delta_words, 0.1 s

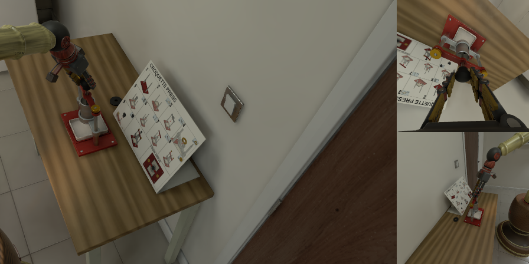R -212 890 911, 19 91 37, -89 0 46, 39. Base. Camera 1944, 16 75 64, 98 -20 0

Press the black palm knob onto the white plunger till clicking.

R down 8 near 1 tipnear 1 close 9
